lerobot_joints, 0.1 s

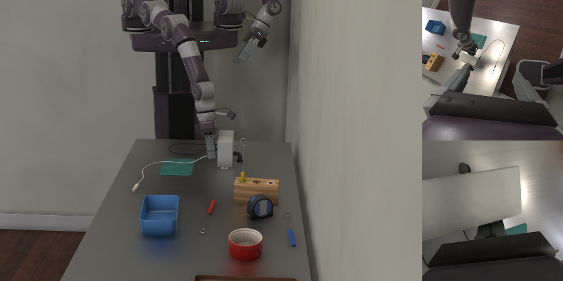R joints -22 96 -8 53 -4 22 128, 601 21 34, 27 8 -96, 94 -23 25, 6. L joints 23 12 30 121 70 43 -3, 374 168 316, 25 -59 -77, -95 0 -31, 94. Torso joints 902. Base. Camera 2435 -304 817, -92 16 -36, 17 98 0
{"right_j1.pos": -21.7, "right_j2.pos": 96.2, "right_j3.pos": -8.1, "right_j4.pos": 53.1, "right_j5.pos": -3.9, "right_j6.pos": 22.4, "right_j7.pos": 128.0, "right_grip.pos": 7, "left_j1.pos": 23.0, "left_j2.pos": 11.6, "left_j3.pos": 30.0, "left_j4.pos": 120.8, "left_j5.pos": 69.9, "left_j6.pos": 42.8, "left_j7.pos": -2.5, "left_grip.pos": 100, "t1.pos": 902.1, "forward.pos": 0.0, "left.pos": 0.0, "turn_left.pos": 0.0}

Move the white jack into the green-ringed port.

{"right_j1.pos": -20.3, "right_j2.pos": 92.5, "right_j3.pos": -6.1, "right_j4.pos": 59.1, "right_j5.pos": -4.0, "right_j6.pos": 18.0, "right_j7.pos": 127.1, "right_grip.pos": 0, "left_j1.pos": 22.8, "left_j2.pos": 11.4, "left_j3.pos": 30.1, "left_j4.pos": 121.1, "left_j5.pos": 70.1, "left_j6.pos": 42.6, "left_j7.pos": -2.6, "left_grip.pos": 100, "t1.pos": 902.3, "forward.pos": 0.0, "left.pos": 0.0, "turn_left.pos": 0.0}
